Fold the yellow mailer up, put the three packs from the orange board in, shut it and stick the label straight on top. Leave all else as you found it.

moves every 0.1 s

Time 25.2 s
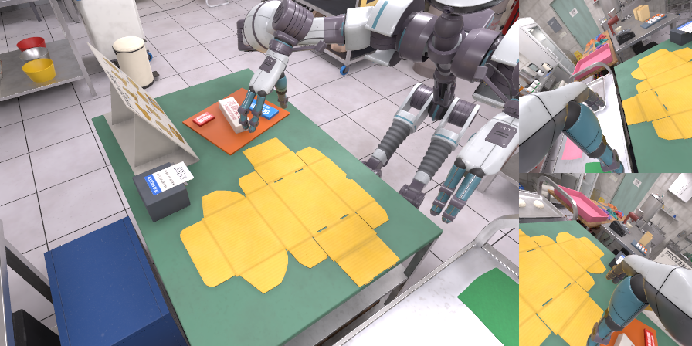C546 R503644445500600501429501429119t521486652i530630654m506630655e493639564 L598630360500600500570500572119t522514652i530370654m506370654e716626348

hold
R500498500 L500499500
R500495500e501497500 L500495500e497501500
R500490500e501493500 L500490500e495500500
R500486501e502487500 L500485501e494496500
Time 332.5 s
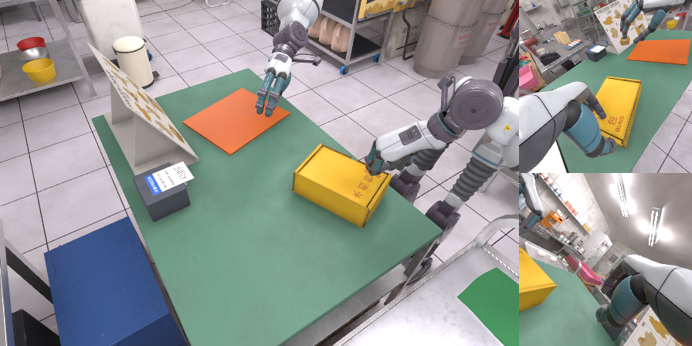C546 R502638444466575444478435427033t522531653i530583655m505584654e558573595 L578650395511597522598486512029t521476654i522407655m509446593e690613319

R483498490487515498500t501511498i500493498m500496499
R479499488487515498500t500501500i500499500m500499500
R475503484487515499500t500505499i500497499m500498500
R466508478490515500500t499496501i500504501m500501501
R458511472492514501500
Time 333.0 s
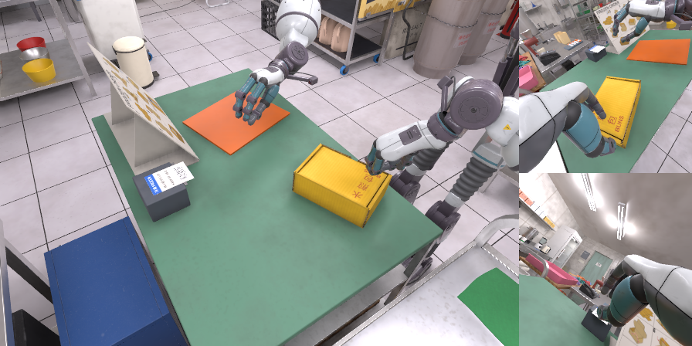C546 R487639436452564440460423450026t522535653i530581654m505583654e553582586 L578650396511597522598486512029t521476654i522407655m509446593e690613319

R454513470494512502500e480524458
R454516470496510503500
R455517470497509504500
R458521472497508504500
R463531475496507505500
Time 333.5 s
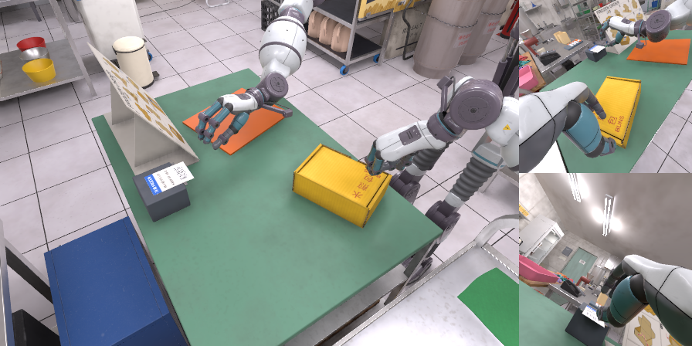C546 R465647423441558444457418461030t521533653i530583655m505583655e544595564 L578650395511597522598486512029t521476654i522407655m509446593e690613319

R469538479494505507500e497534455
R480539486494503506500
R489530491495501505500
R496517496497501504500
hold
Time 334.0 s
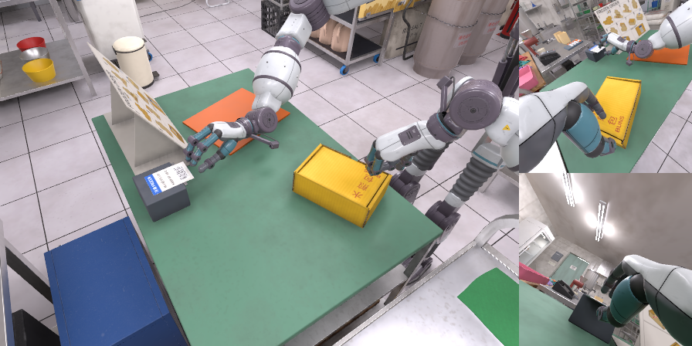C546 R454662417433546442464411470030t521533653i530583655m505583655e543609548 L578650395511597522598486512029t521476654i522407655m509446593e690613319

hold
hold
R495503495501501499500
R490504491
R487503489500501500500
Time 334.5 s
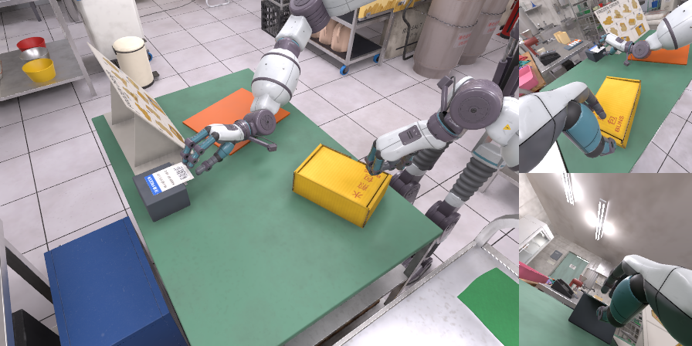C546 R452663415433547443464412470030t521533653i530583655m505583655e543610545 L578650395511597522598486512029t521476654i522407655m509446593e690613319

R488503490
R488501492500501500500
R489500493e496499488
hold
R498500499
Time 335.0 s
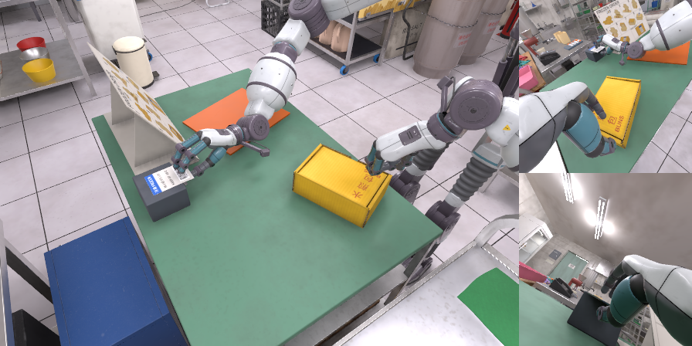C546 R447664412432547444463412471030t521533653i530583655m505583655e541611538 L578650395511597522598486512029t521476654i522407655m509446593e690613319

R500499500
hold
Rt500502500i500499500m500498500
Rt500506500i500495500m500495500
Rm500495500
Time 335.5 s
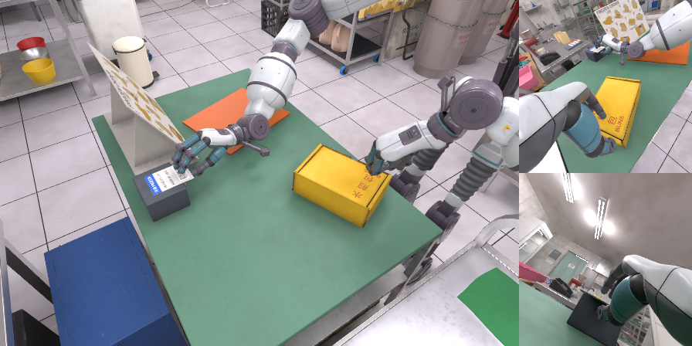C546 R447663412432547444463412471024t521536653i530581655m505580655e542610539 L578650395511597522598486512029t521476654i522407655m509446593e690613319

Rt500505500i500495500m500495500
Rt500504500i500495500m500495500
Rt500504500i500495500m500495500
Rt500504500i500495500m500494500
Rt500504500i500495500m500494500
